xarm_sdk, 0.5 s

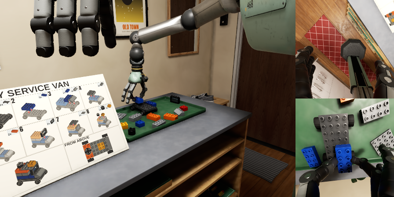R 516 -570 78, 3 3 -100, 72 69 4, 25, tips 0 -23 144, 23 78 145, 0 20 146, -23 78 145. L 438 209 396, 0 0 -100, 0 -100 0, 126, tips 0 76 145, 23 -74 147, 0 -74 147, -23 -74 147. Base. Camera 339 474 397, 11 -95 -29, -99 -10 -4
right.set_servo_cartesian([516.0, -569.8, 78.3, 177.6, 0.1, 133.5])
right.set_gripper_position(167)
right.move_thumb(0.0, -22.9, 144.3)
right.move_index(23.0, 77.9, 145.3)
right.move_middle(0.0, 19.6, 145.6)
right.move_ring(-23.0, 78.2, 144.5)
left.set_servo_cartesian([437.6, 208.9, 396.3, -179.8, -0.1, 0.0])
left.set_gripper_position(850)
left.move_thumb(0.0, 75.8, 144.9)
left.move_index(23.0, -74.1, 146.5)
left.move_middle(0.0, -74.1, 146.5)
left.move_ring(-23.0, -74.1, 146.5)
base.move(0.0, 0.0, 0.0)

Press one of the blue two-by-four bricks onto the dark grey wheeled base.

right.set_servo_cartesian([516.8, -570.8, 64.7, 178.1, 0.0, 133.6])
right.set_gripper_position(69)
right.move_thumb(0.0, 2.7, 132.9)
right.move_index(23.0, 77.4, 145.5)
right.move_middle(0.0, -17.8, 125.2)
right.move_ring(-23.0, 78.4, 144.3)
left.set_servo_cartesian([438.0, 209.1, 395.9, -179.7, -0.1, 0.0])
base.move(0.1, 0.1, 0.0)
